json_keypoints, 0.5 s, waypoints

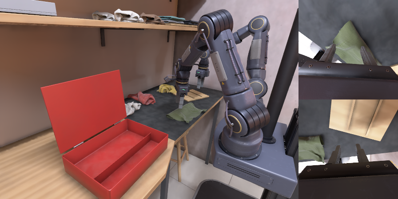R 386 -310 118, 2 0 -100, -11 -99 0, 40. L 401 8 88, 4 0 -100, 60 -80 2, 68. Base. Camera 57 845 471, 51 -77 -38, -83 -56 2
{"right": {"points": [384.5, -309.3, 237.7, 389.8, -279.9, 117.7, 383.1, -339.2, 117.7]}, "left": {"points": [396.9, 8.6, 208.3, 427.6, -26.9, 89.5, 375.4, 43.4, 87.3]}, "base": [0.0, 0.0, 0.000]}

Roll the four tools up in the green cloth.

{"right": {"points": [389.4, -320.6, 241.0, 392.5, -291.0, 121.0, 385.8, -350.4, 121.1]}, "left": {"points": [402.7, -29.8, 200.3, 442.1, -53.4, 80.4, 364.1, -5.5, 80.3]}, "base": [0.0, -0.2, 0.000]}
